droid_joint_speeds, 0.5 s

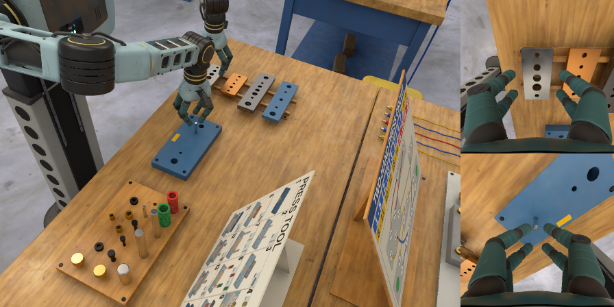R joints 97 3 -110 88 -80 72 29, 404 57 76, -4 -1 -100, -61 -79 3, 18, tips 19 -16 131, 19 17 132, -19 15 131, -19 -15 131. L joints 107 87 -125 133 -102 76 47, 333 315 67, 0 0 -100, 100 0 0, 66, tips 19 41 131, 19 -41 132, -19 -41 132, -19 41 131. Torso joints 744. Camera 791 -629 803, -24 62 -74, 90 43 7

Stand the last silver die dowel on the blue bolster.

[0.15, 0.64, -0.12, 0.53, -0.08, -0.06, -0.29, 0.85, 0.000, 0.000, 0.000, 0.000, -0.002, 0.000, 0.000, 0.000, 0.000, 0.000, 0.000, 0.000, 0.00, 0.00, 0.00, 0.00, 0.00, 0.00, 0.00, 0.41, 0.000, 0.000, 0.000, 0.000, 0.000, 0.000, 0.000, 0.000, 0.000, 0.000, 0.000, 0.000, 0.000]
